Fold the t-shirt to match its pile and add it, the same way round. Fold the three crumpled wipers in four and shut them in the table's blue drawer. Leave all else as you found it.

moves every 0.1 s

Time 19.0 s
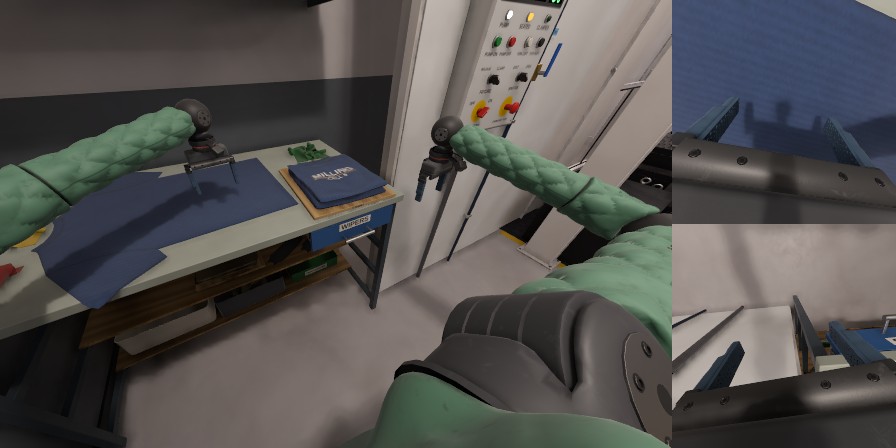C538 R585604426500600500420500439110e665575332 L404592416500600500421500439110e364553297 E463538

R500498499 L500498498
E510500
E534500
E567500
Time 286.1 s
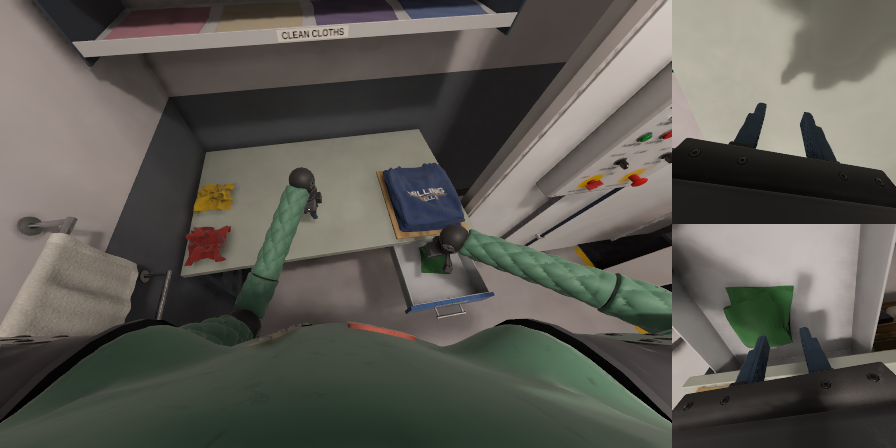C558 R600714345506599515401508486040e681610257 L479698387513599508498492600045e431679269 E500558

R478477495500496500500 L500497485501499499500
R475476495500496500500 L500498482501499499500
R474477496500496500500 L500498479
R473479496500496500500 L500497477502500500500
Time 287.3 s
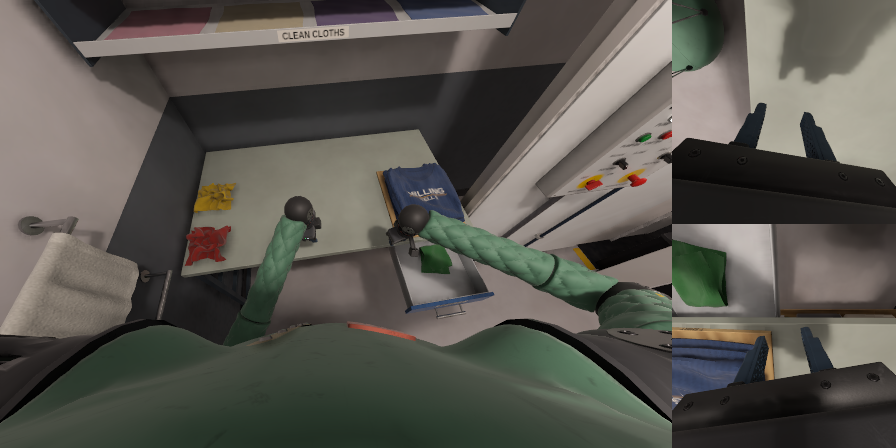C558 R559695354502599517408508463043e665629275 L481696358514598515494486599045e428683241 E500558

R458491525500493500500e469519536 L501497473501500500500
R460492527500493500503 L500497475501499499500
R465493528501493500500 L500498478501499499500e501500480
R470496527501493500500 L500498480501499500500e502500483
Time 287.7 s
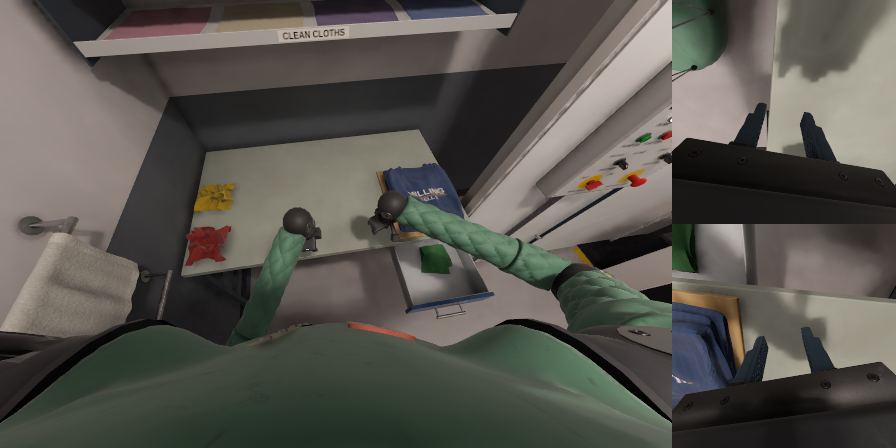C558 R544692365501598518412509454046e652636289 L481695348514598517493484599045e426683230 E500558

R476498528501492501500 L500498483
R477498531501492501500 L500498485501500500500
R478498533501492500500 L499498491
R477499536501491500500 L499498494501500500500
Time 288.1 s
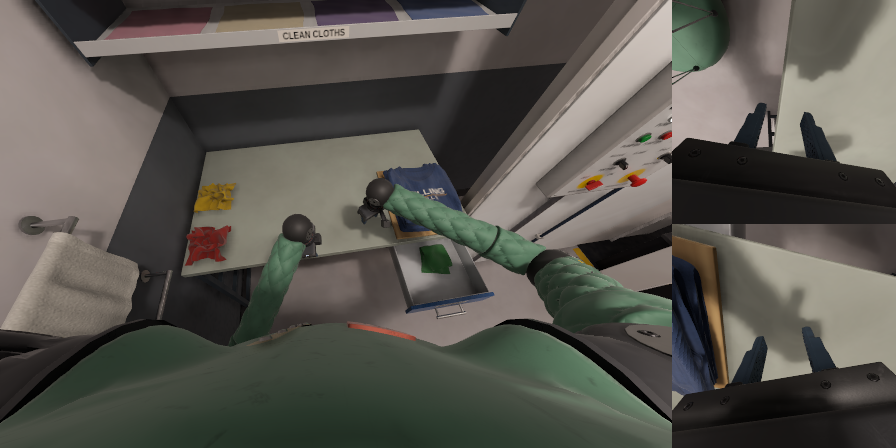C558 R534692379498598518418509443046e643638300 L482695343514597518493483598045e426682225 E500558

R477499539501491501500 L499499496
R476500541501491501500
R476499543501491501500
R477499544501491501500
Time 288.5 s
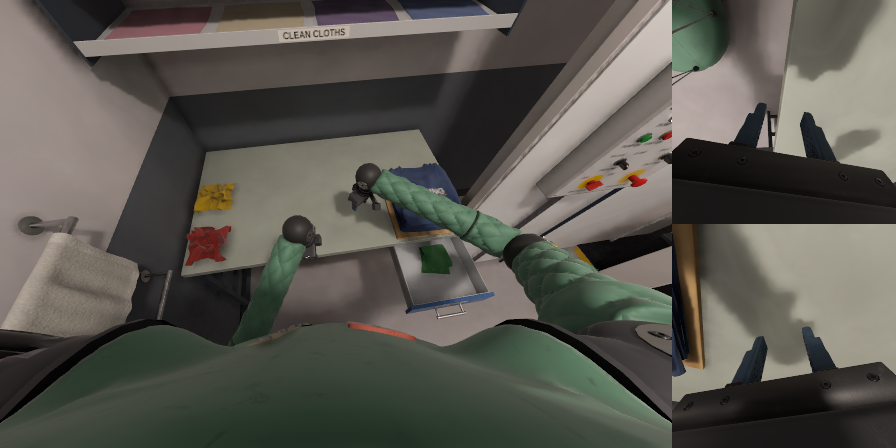C558 R525693396494598518426508433046e632638311 L482695343514597518493483598045e425682223 E500558

R478499544501491501500
R477500545502490501500e469492532
R478500544502491501500
R479499543501491500500
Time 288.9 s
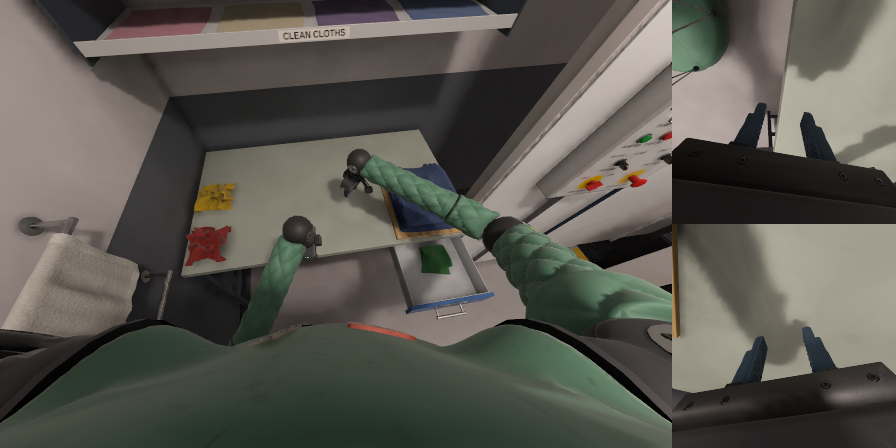C558 R517694413491598519435508425046e620636323 L482695342514597518493483598045e426682223 E500558

R480499542501491500500
R481499540501491501500
R483499537501491501500
R484499535501492501500
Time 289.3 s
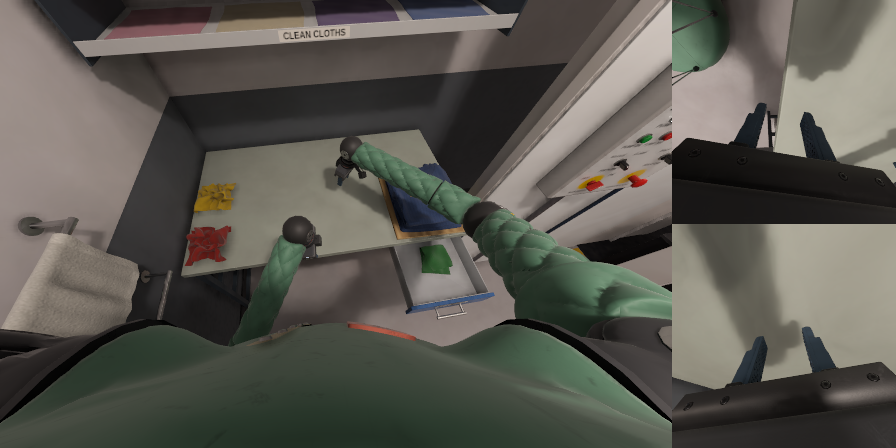C558 R508694431487598517446508416046e608632333 L482695342514597518493483598045e426682223 E500558

R486499531502493501500
R488499528502493501500
R490499522501493501500
R492499518501494501500
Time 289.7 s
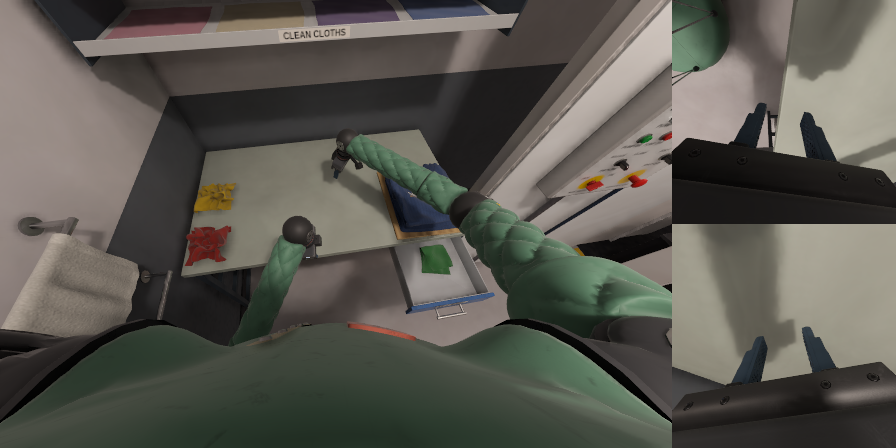C558 R503695443484597517455508411046e598629339 L482695342514597518493483598045e426682223 E500558

R494498513501495500500
R496499507501495500500
hold
hold
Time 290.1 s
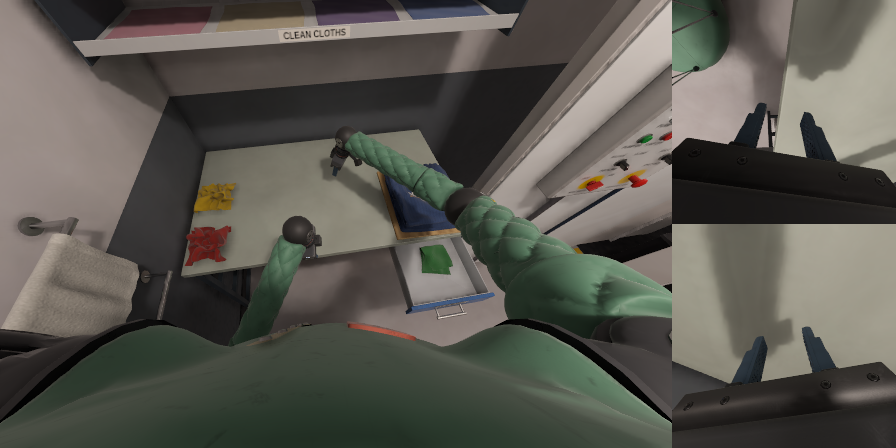C558 R502695446483597517460509409046e595628341 L482695342514597518493483598045e426682222 E500558

hold
R500498499
hold
R501498500 L501499500
L502499500
hold
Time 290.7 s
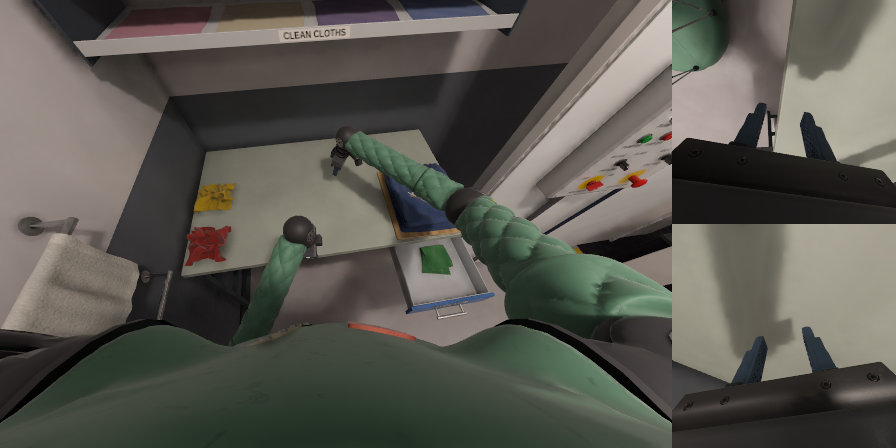C558 R502695446483597517460509409046e595628341 L483695342514597518493483598045e426682223 E500558

hold
hold
B500500502
B500500511
B500500525
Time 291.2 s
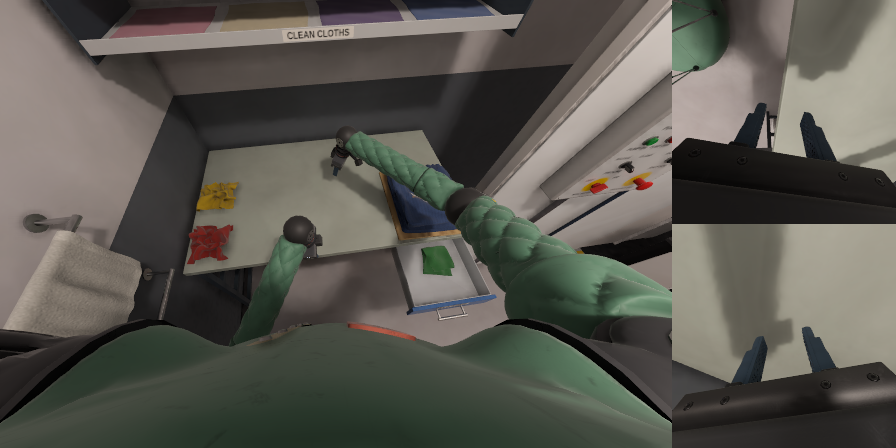C558 R502695446483597517460509409046e596628341 L482695342514597518493483598045e426682224 E500558

B500500539
B500500552
B500500562
B500500570
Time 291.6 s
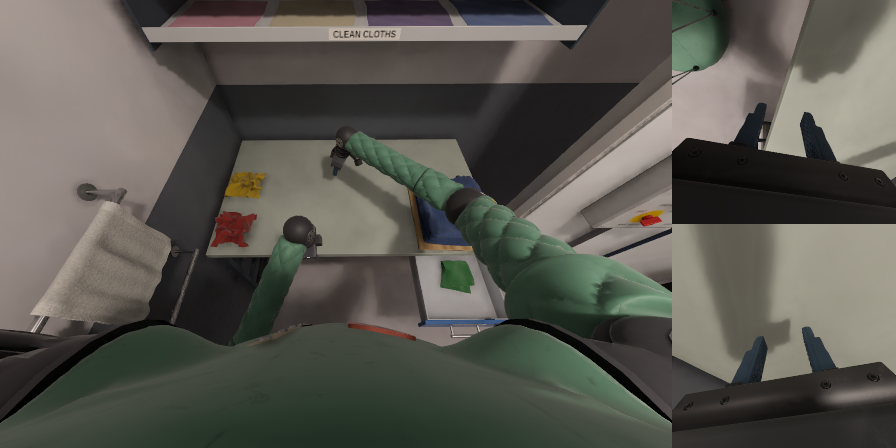C558 R502695446483597517460509409046e595628341 L482695342514597518493483598045e426682223 E500558

B500500575
L500499498 B500500578
B500500576
B500500574
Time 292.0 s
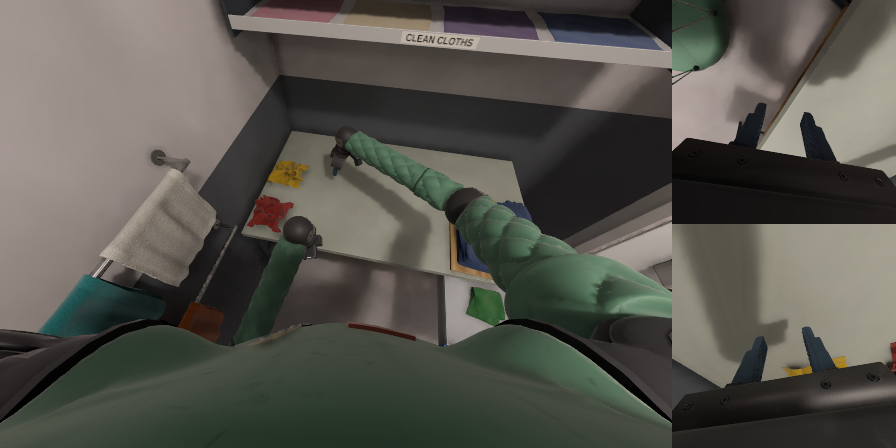C558 R502695446483597517460509409046e598628339 L483695342514597518493483598045e426682224 E500558

B500500567
B500500559
B500500547
B500501532
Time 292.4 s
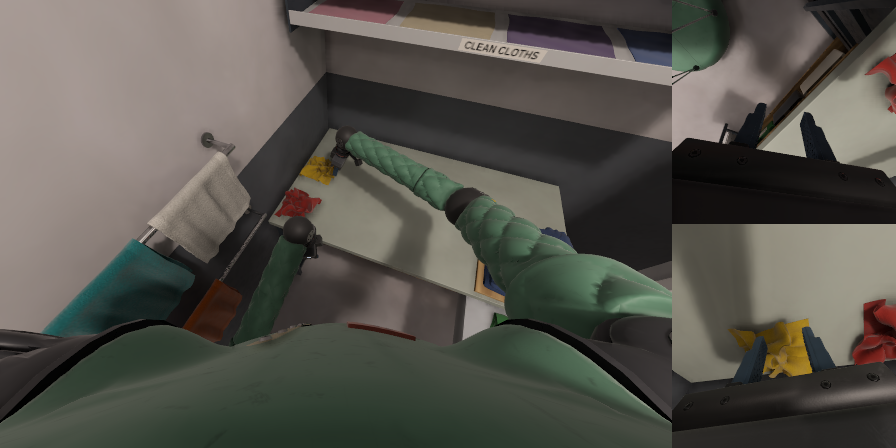C558 R503695446483597517460509409046e597628340 L483695342514597518493483598045e427682224 E500558

B500500519
hold
hold
hold
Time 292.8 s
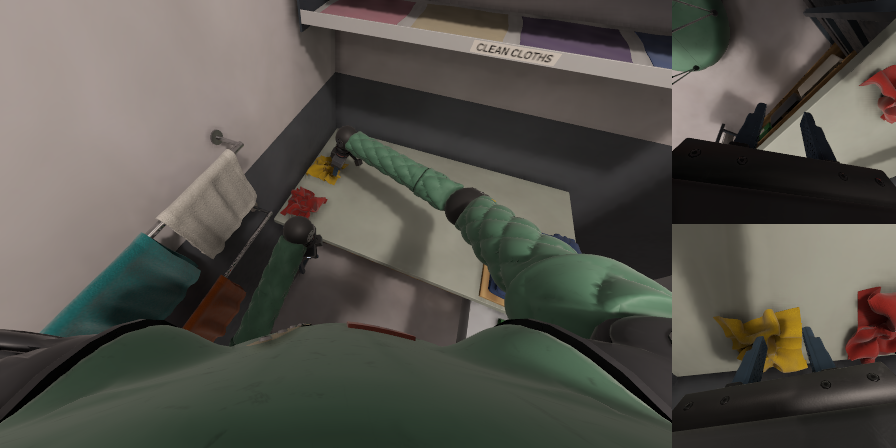C558 R502695446483597517460509409046e595628342 L483695342514597518493483598045e426682223 E500558

hold
hold
hold
R498501499500500499493
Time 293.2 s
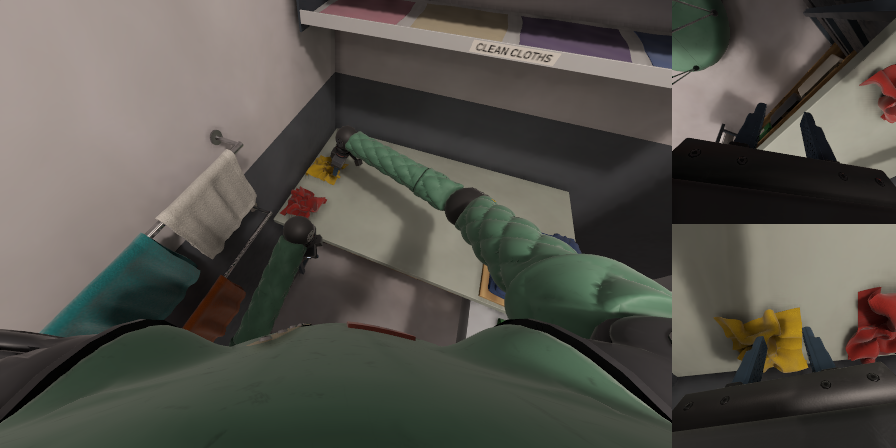C558 R502695446483597517460509409046e595628341 L483695342514597518493483598045e426682223 E500558

R496505499499500499487
R493510498498501498500
R491515498498501498480
R490518498498501498500
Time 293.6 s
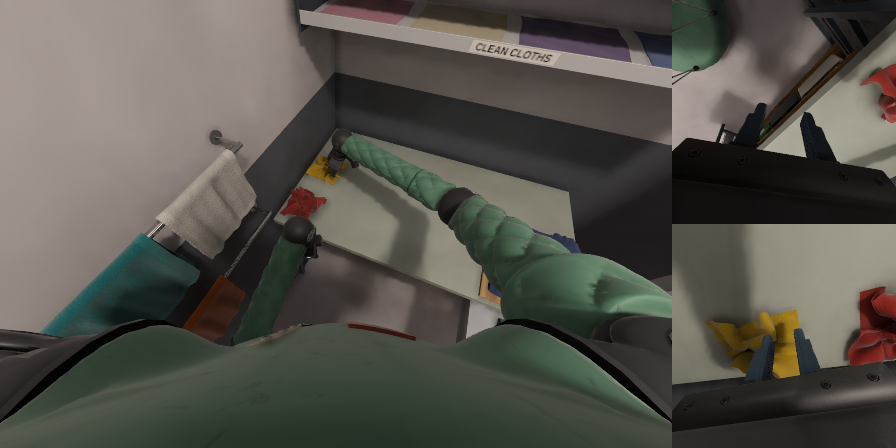C558 R499700446486598515459508409026e590628342 L483695342514597518493483598045e426682223 E500558

R490518499499501498494
R492517499499501498500
R493516499499500498500
R497512499
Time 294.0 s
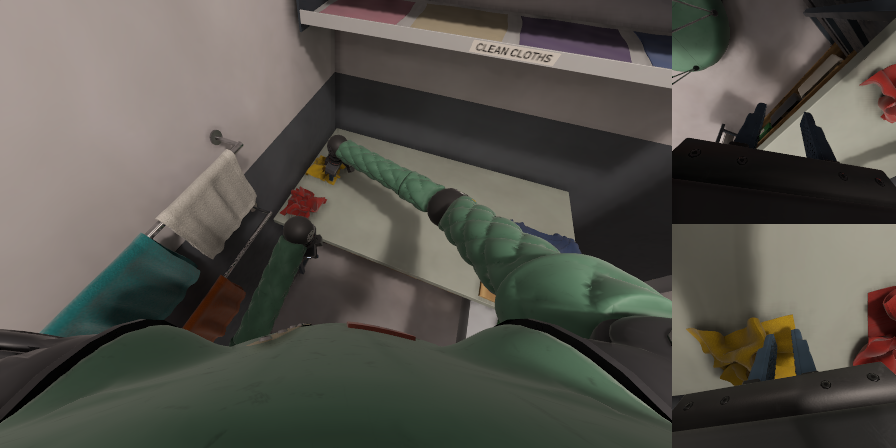C558 R496708446489599513459507409020e583630343 L483695342514597518493483598045e426682223 E500558

R498510500
R500509501
R500508501
R500507501
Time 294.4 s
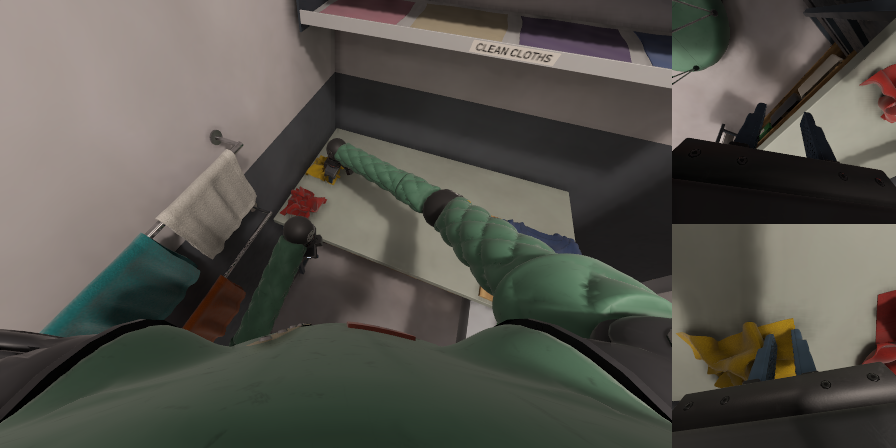C558 R496712446489598513459507409020e580631343 L483695342514597518493483598045e426682223 E500558

R500507500
R499505499
R500505499
hold
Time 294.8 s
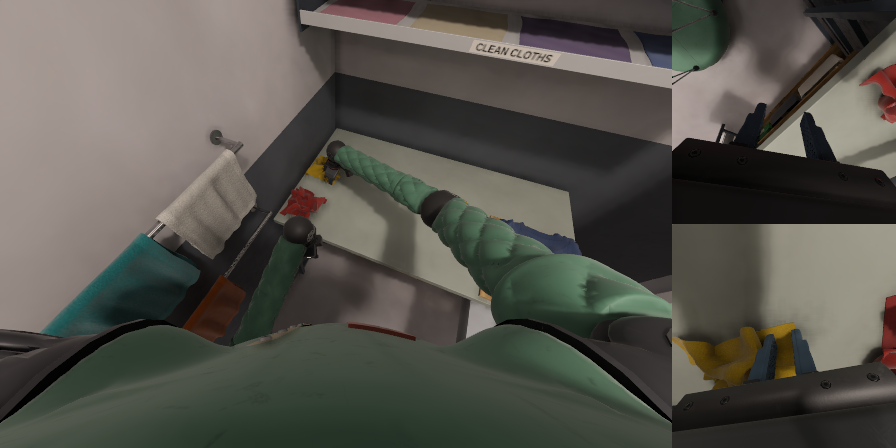C558 R496715447489598513459507409021e579631342 L483695342514597518493483598045e426682223 E500558

R501501499500501500507
hold
R500501499500500500500
R500501498
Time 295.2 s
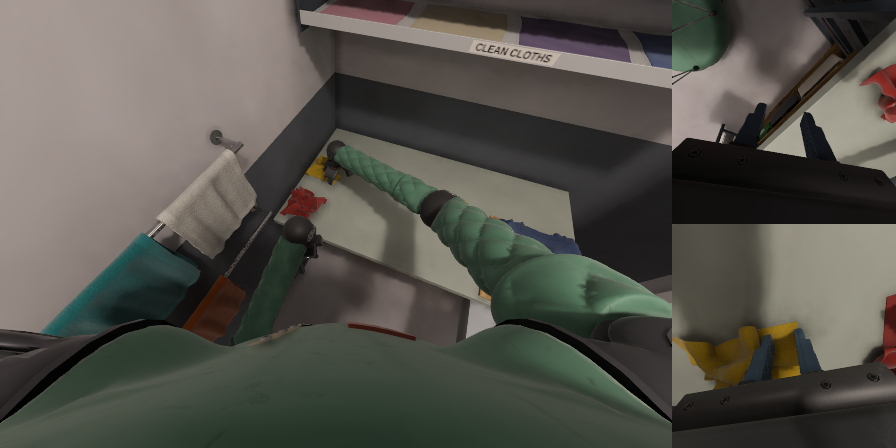C558 R496715447489599513459507409027e578631343 L483695342514597518493483598045e426682223 E500558

R500501498500500500509
R500501497
R499501496500500500508
hold
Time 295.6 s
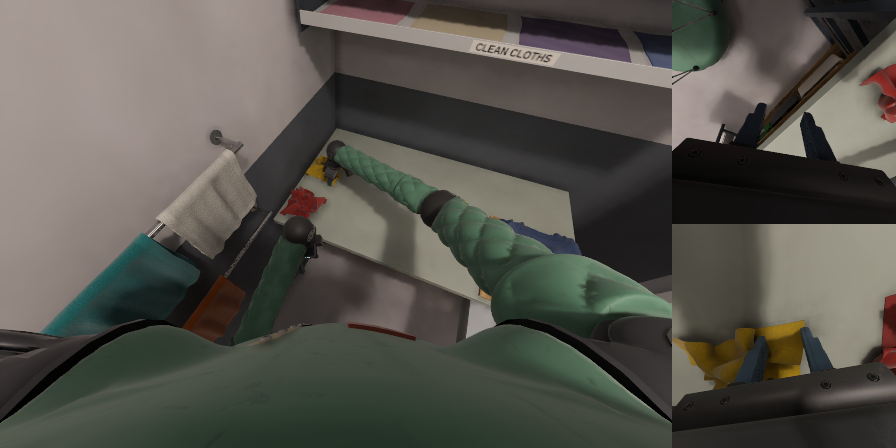C558 R496715447489599513459507409043e578631343 L483695342514597518493483598045e426682223 E500558

hold
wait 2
R500502497499500501500
R500503497497500502500
R500503497496500502500
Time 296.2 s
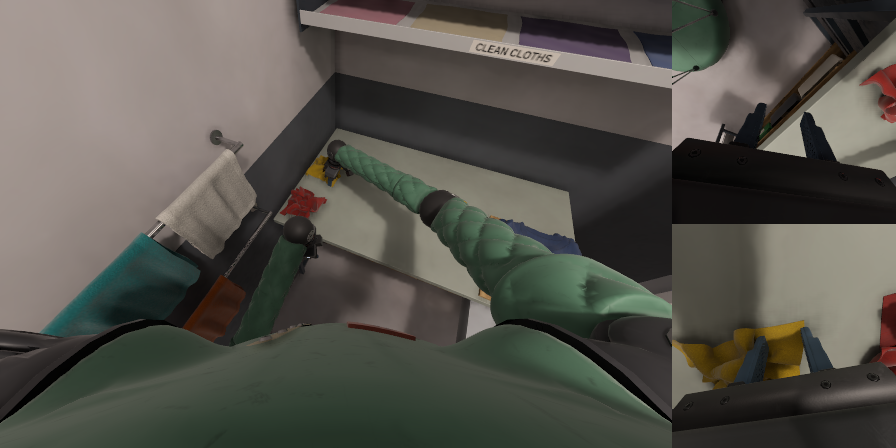C558 R496715447487599510459504409043e578631343 L483695342514597518493483598045e426682223 E500558

R500504497496500502500
R500503498497500501500
hold
hold
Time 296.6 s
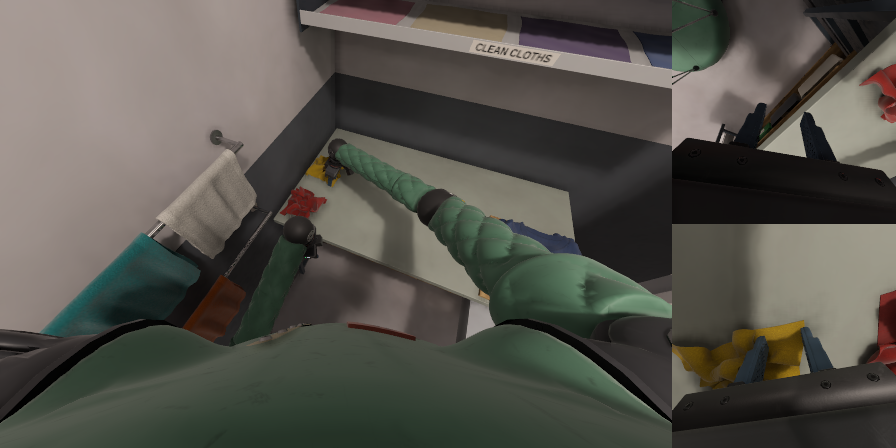C558 R496715447486599507459500409043e576631343 L483695342514597518493483598045e426682223 E500558

R500503498500500500496
hold
hold
hold
R500503498500500500493
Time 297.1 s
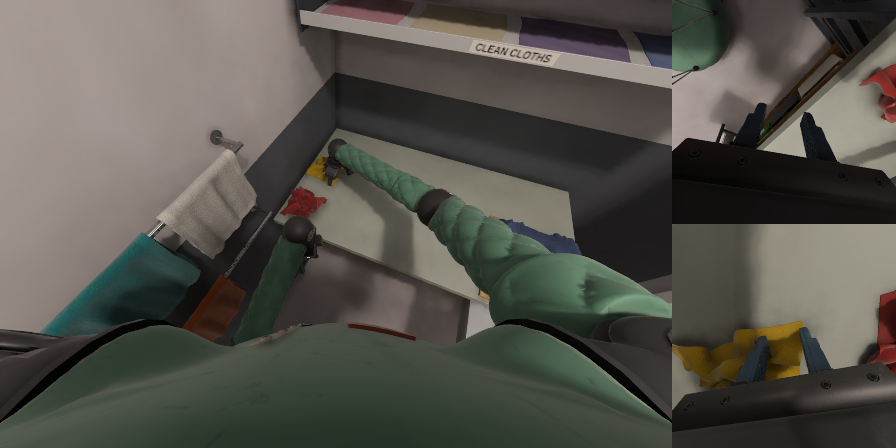C558 R496715447486599507459500409040e576631344 L483695342514597518493483598045e426682223 E500558

hold
R500503498500500500495
hold
R501502498500500500493
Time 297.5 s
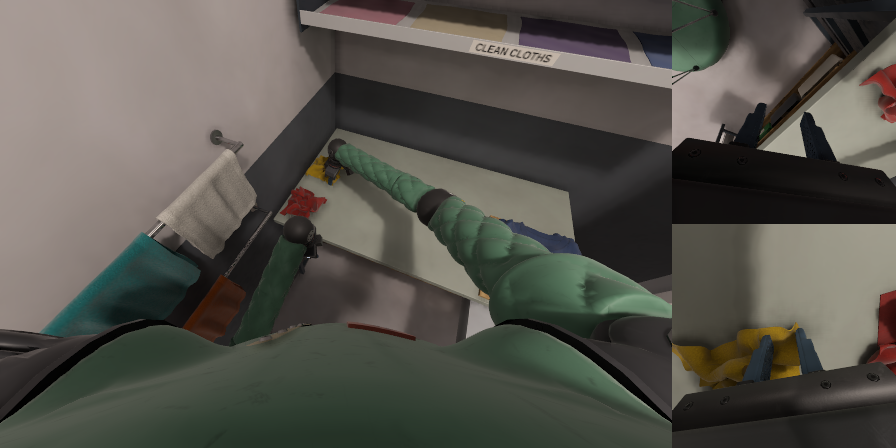C558 R496715447486599507459500409029e576631344 L483695342514597518493483598045e426682223 E500558

hold
R500502497500500500495
hold
hold
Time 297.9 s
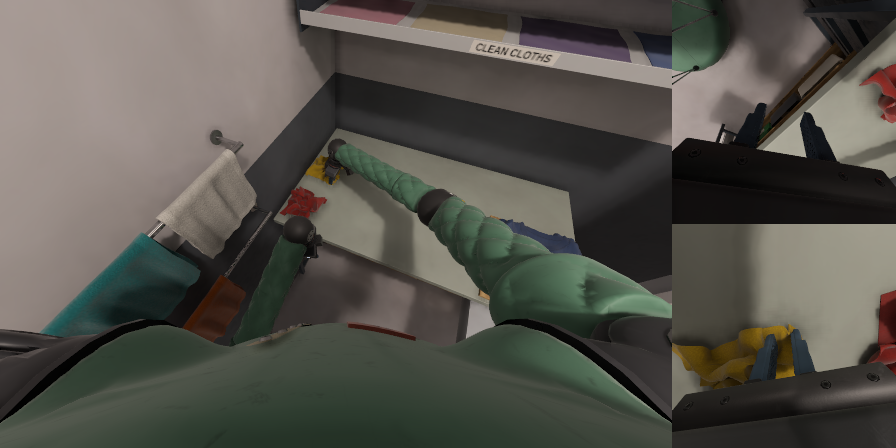C558 R496715447486599507458501409019e576631343 L483695342514597518493483598045e426682223 E500558

R500502497500500501494
hold
R501502498
hold
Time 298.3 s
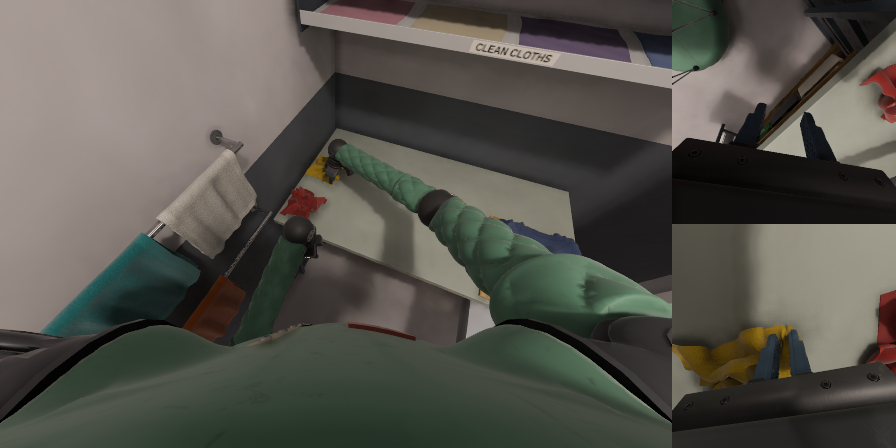C558 R496715447485599507458501409013e577631343 L483695342514597518493483598045e426682223 E500558

R501502498499500500493
R501502498499500500493
hold
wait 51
R502500498501500500500
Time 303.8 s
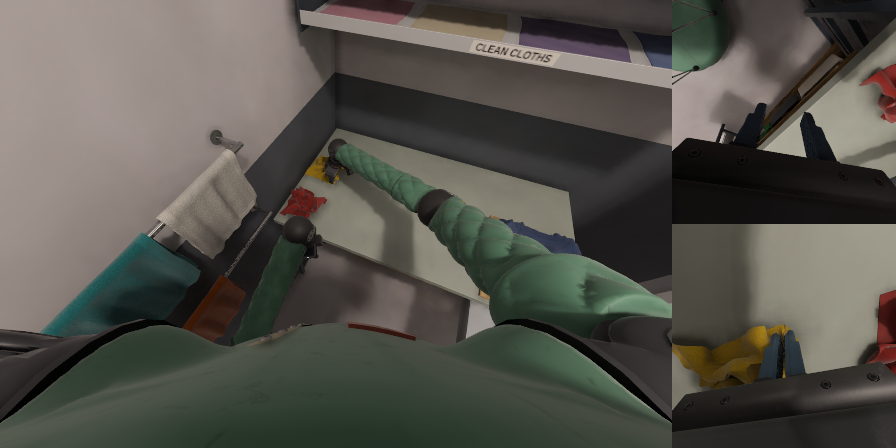C558 R496715447485599507458500409005e576631343 L483695342514597518493483598045e426682223 E500558

R503496498502500501500
R506490499503500501500
R509483500504501502495
R509481500504501502500e515496500
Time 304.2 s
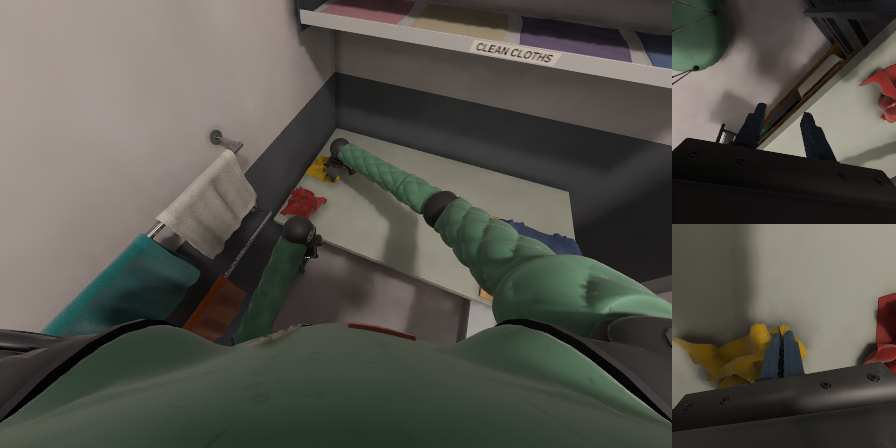C558 R498712446484598511458503409003e582632341 L483695342514597518493483598045e426682223 E500558

R507485499504501502500
R504489499
R502495499501500501500
hold
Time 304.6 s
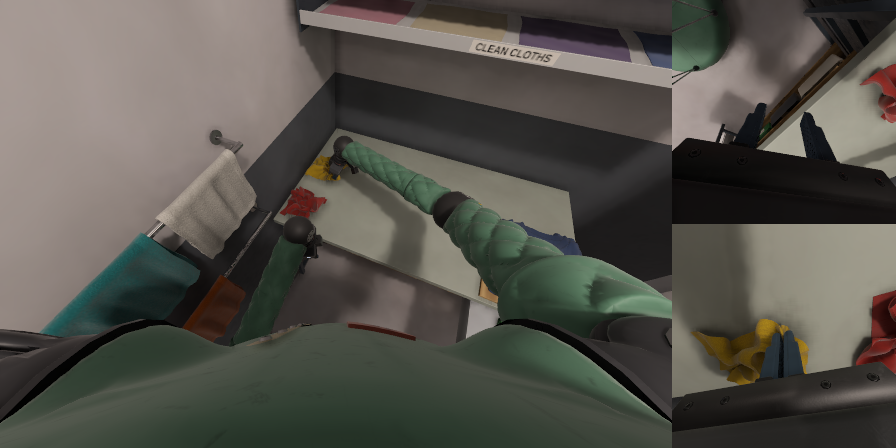C558 R500708447482597514457505410003e587631341 L483695342514597518493483598045e426682223 E500558

hold
hold
hold
hold
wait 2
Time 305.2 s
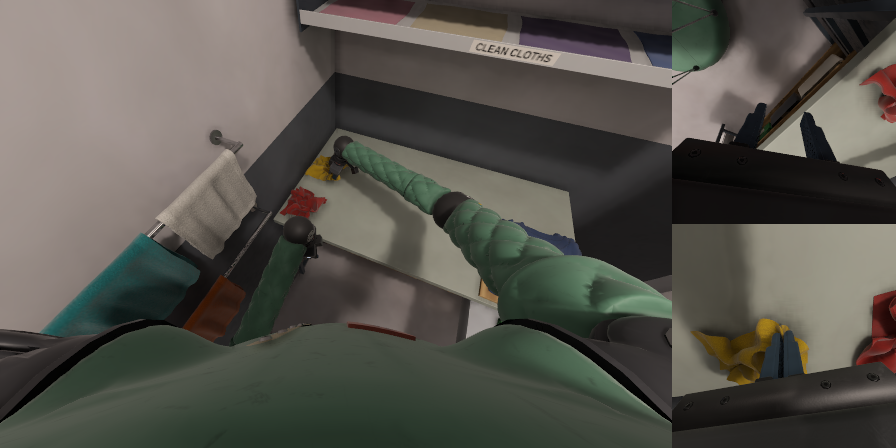C558 R500708447482597514457505410003e587631341 L483695342514597518493483598045e426682223 E500558

R499499499
hold
hold
hold
B500500497
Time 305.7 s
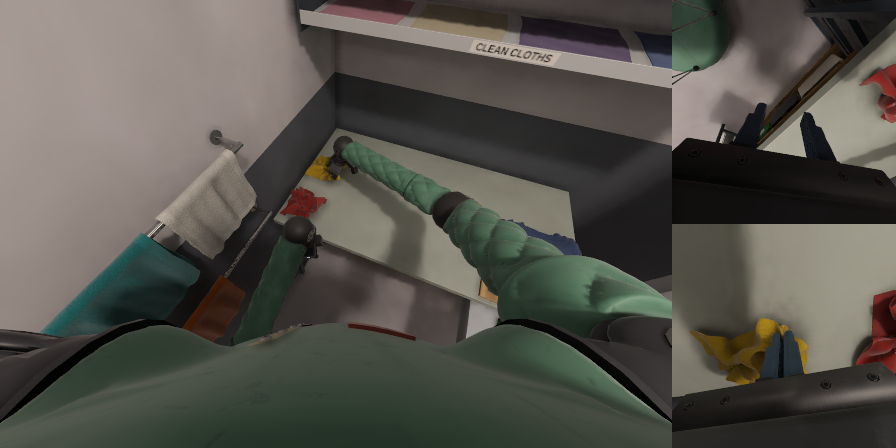C558 R499708447482597514457505410003e587631341 L483695342514597518493483598045e426682223 E500558

B500500487
B500500473
B500500458
B500500445
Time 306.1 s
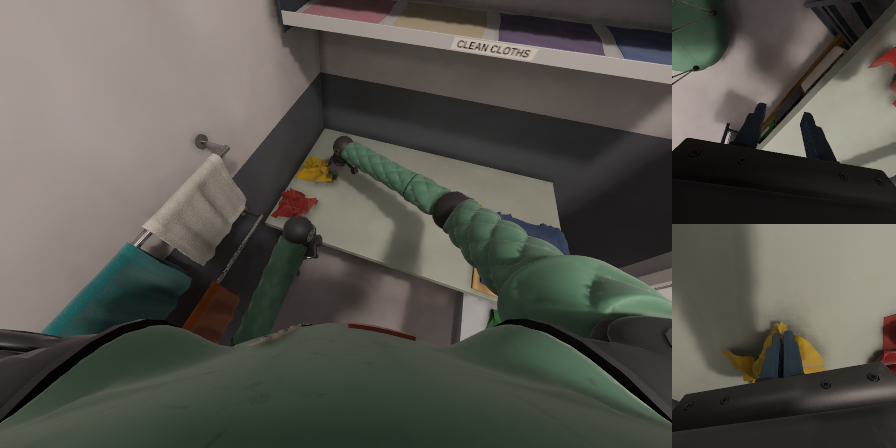C558 R500708447482597514457505410003e588631341 L483695342514597518493483598045e427682223 E500558

B500501436
B500501428
B500500424
B499500425
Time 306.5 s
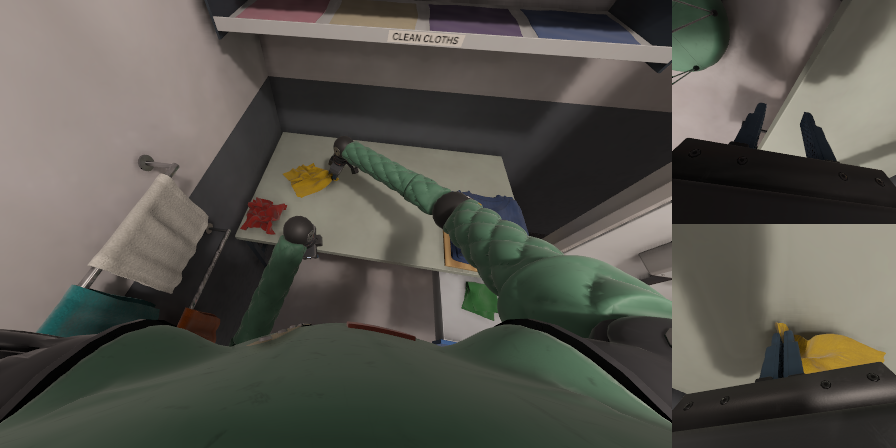C558 R499708447482597514457505410003e587631341 L483695342514597518493483598045e426682222 E500558

B499500427
B500500436
B500500445
B500500458
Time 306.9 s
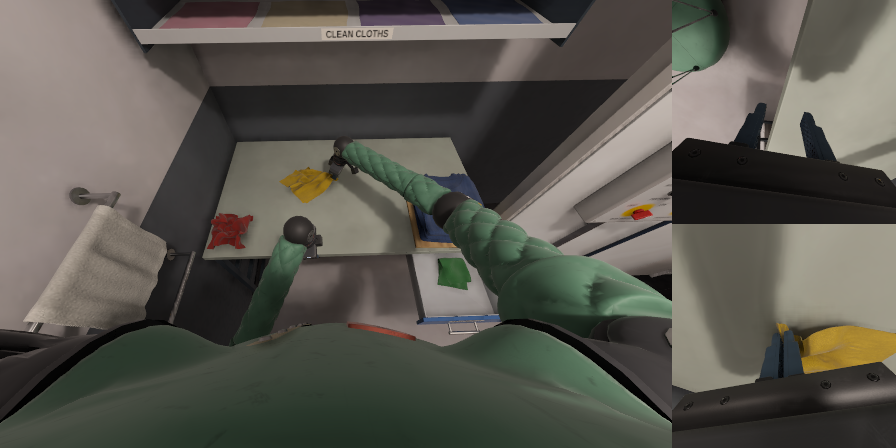C558 R499708447482597514457505410003e589631339 L483695342514597518493483598045e426682224 E500558

B500500471
B500500487
hold
hold
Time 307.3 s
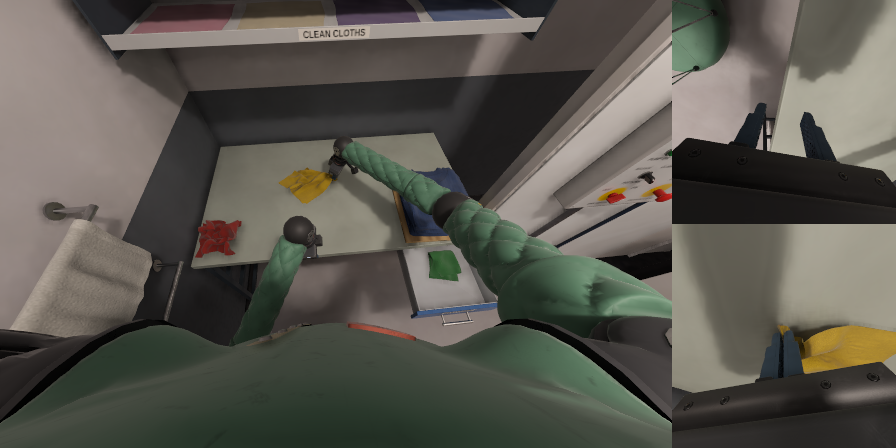C558 R499708447482597514457505410003e587631341 L483695342514597518493483598045e426682223 E500558

hold
hold
hold
R502498496500498500500 L500499502500499500500
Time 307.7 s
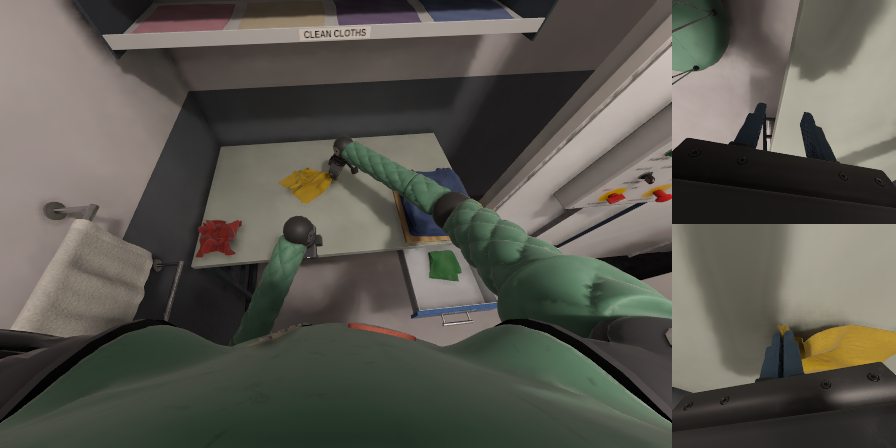C558 R499708447482597514457505410003e587631341 L483695342514597518493483598045e426682223 E500558

R503498493501496499500 L499499505
R506499488501495499500 L497499510499498499500
R508499484500495499500 L496499515499497499500
R511500479500494499500 L496499520499497499500
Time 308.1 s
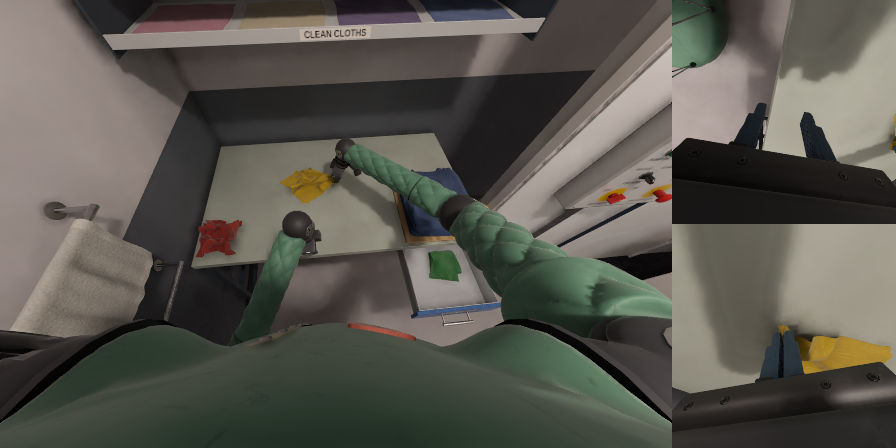C558 R502708443482597514463507407003e592632339 L482695346515597517490484598045e428683226 E500558

R512500475501493499500 L495499525500497499500
R514500472501492499500 L494499528500496499500e510502528
R516499470501492499500 L493499530499496499500e511501531
R517499468501492499500 L493499532499496499500e510500533
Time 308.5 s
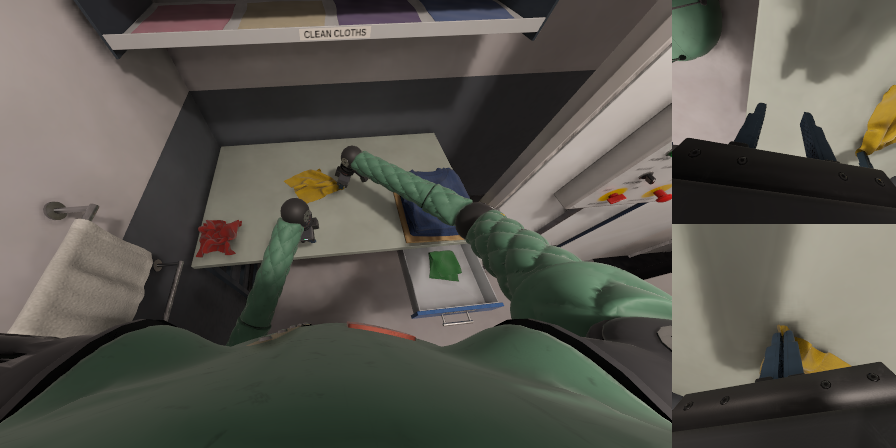C558 R507708432482597514474509404003e603634333 L479695358515597517484485598045e431683236 E500558

R517500467501491499500 L492499533499496499500e507499535
R517499467501491499500 L492499533499496499500e507499535
R517500467501491499500 L491499533499496499500e507498534
R516500467501491499500 L492499533500496499500e506497533
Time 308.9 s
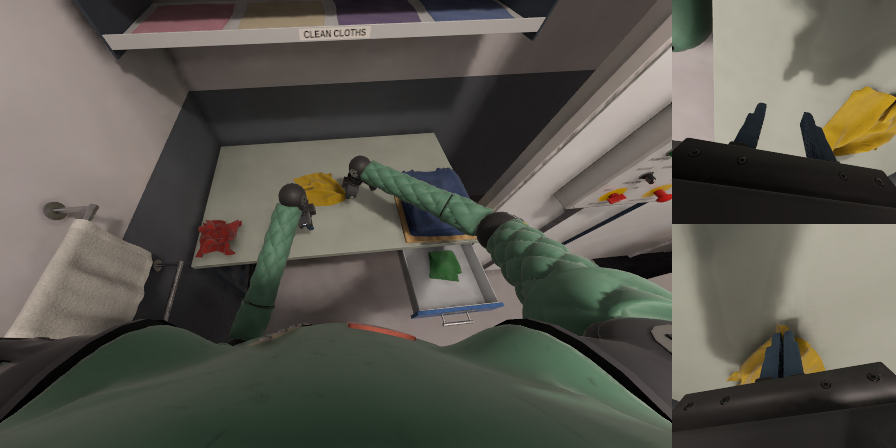C558 R515709418482597513486511402003e617635326 L476695372516597516479488597045e433683249 E500558

R515499470501492499500 L492499531500496499500e505496532
R514499471501492499500 L492499529500497499500e505496530
R513500473501493499500 L493500526500497499500e505495528
R510500477501493499500 L493499523500497499500e505495525
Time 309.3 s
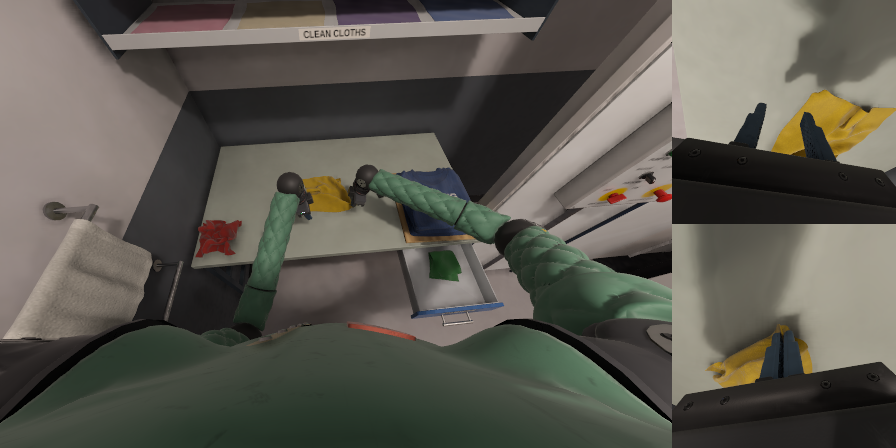C558 R522709405482597513499513401003e627634319 L472696386516597516473489596045e434682259 E500558

R509499482500494499500 L494499518499497499500
R505499487500494499500 L497499512500497499500
R504499491501495500500 L498499507
R501498495501497500500 L498498503500499500500
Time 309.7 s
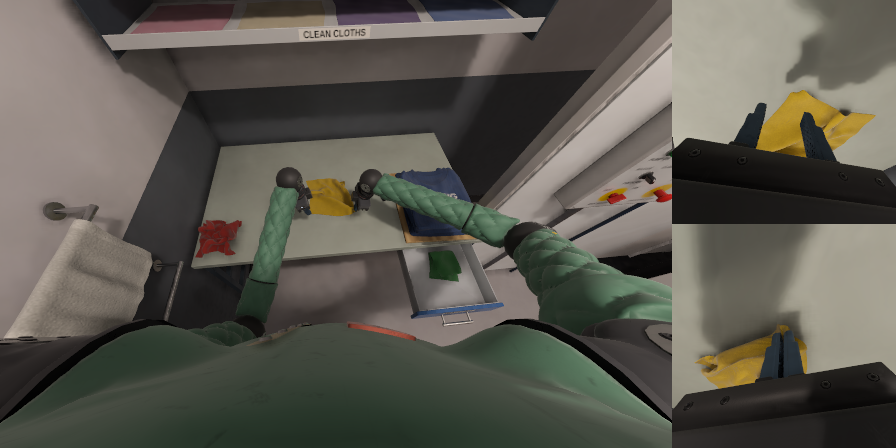C558 R524709400481597513507514401003e632633316 L471696391517597516470489595045e436681264 E500558

hold
R499499499
L499499499
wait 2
R500498499
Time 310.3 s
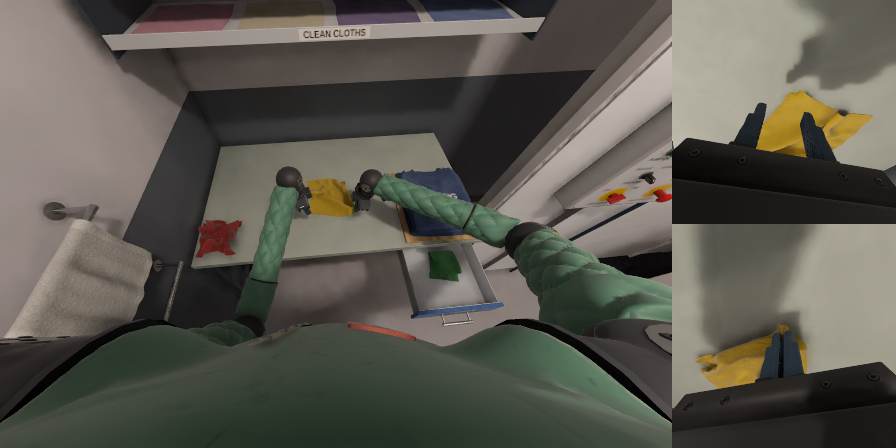C558 R524710400482597513507514401003e632633316 L471696391517597516470490595045e436680264 E500558

hold
R500498499
L499499499
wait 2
L501502502499504500500
L502505506498509500500
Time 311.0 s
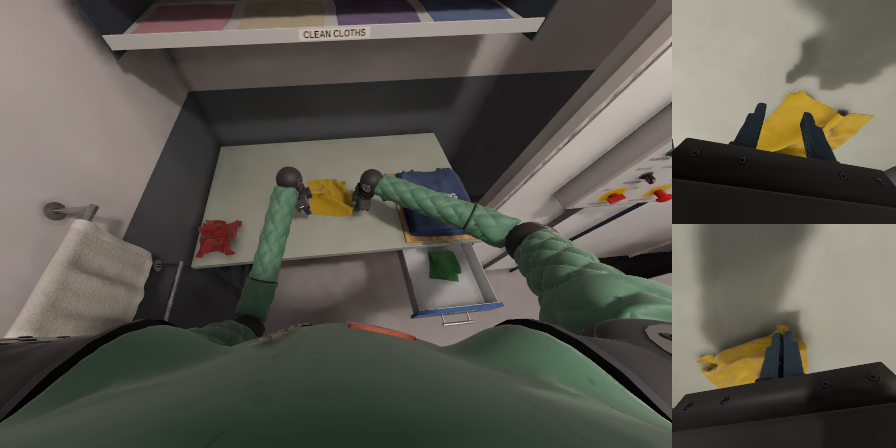C558 R524709401482597513507514401003e632633316 L471697392517597515472490595045e435680265 E500558

L504510511496513501500
R499499499 L506515515495515501500
L508517517496516501500
L508518516496516502500
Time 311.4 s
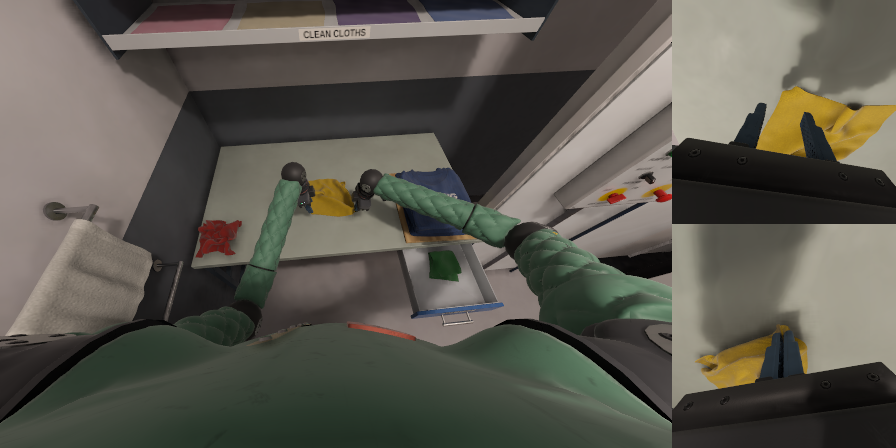C558 R524710401482597513507514401003e632633316 L473702397518598507489495599045e432677276 E500558

L507517512497514502500
L505515509497512501500
L503512505e504495515
L502510501500502500500e506498508
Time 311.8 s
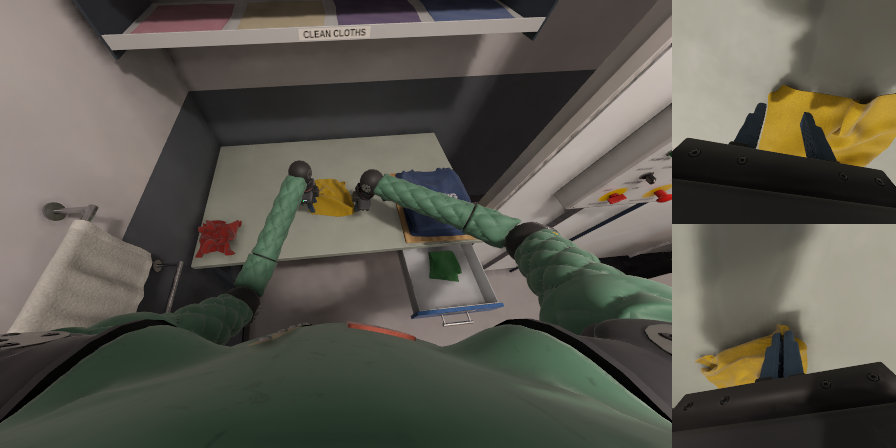C558 R524709400482597513507514401003e632633316 L476709402516599498508500600045e430674283 E500558

L502509499
L502508500
L501507500
L500507500
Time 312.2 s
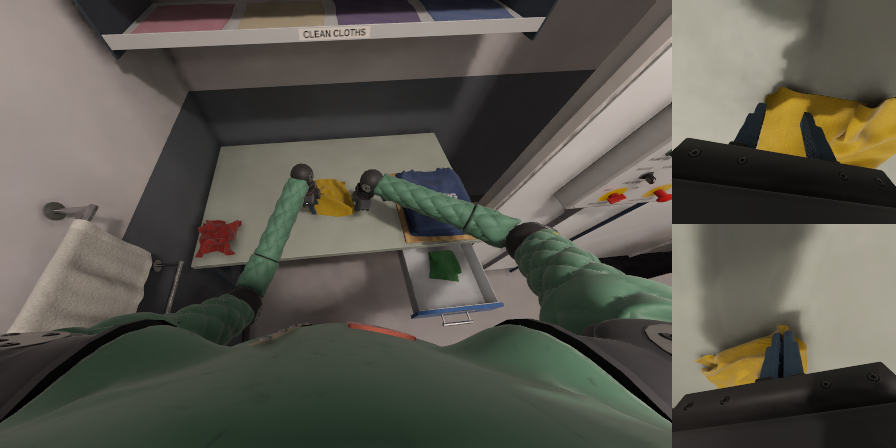C558 R524709400482597513507514401003e632633316 L477713402516599499509500600045e431675283 E500558

L499506499
L499505499
L499502499500500500497
L499502499500500500493
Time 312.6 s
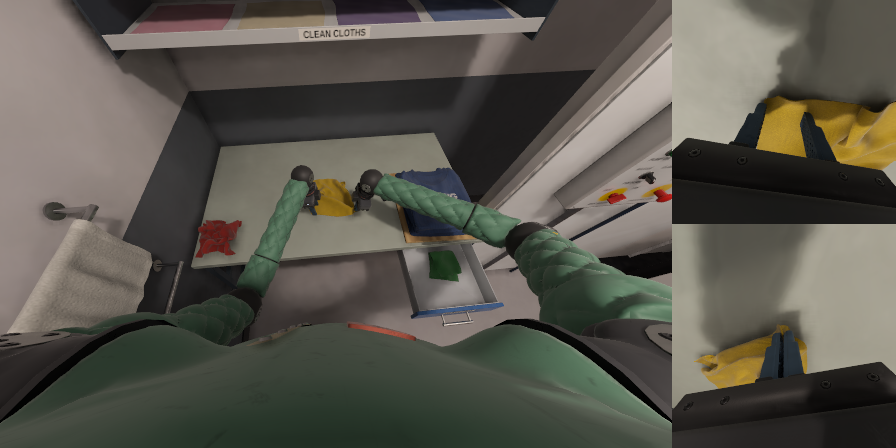C558 R524709400482597513507514401003e632633316 L477715403516599499509500600044e431675283 E500558

L499502500
L499502501500500500494
hold
L500502501500500500495
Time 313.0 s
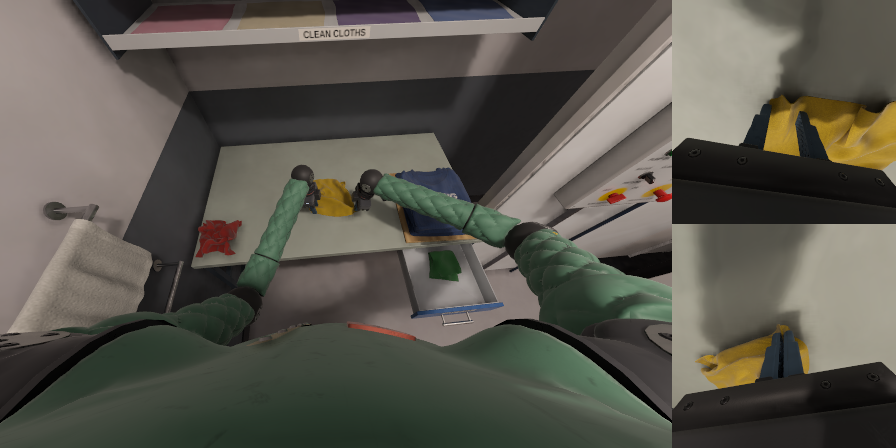C558 R524709401482597513507514401003e632633317 L477715403515599498509500600033e431674284 E500558

L500502502
L499502502500500500495
L499502502
L499502501500500500495
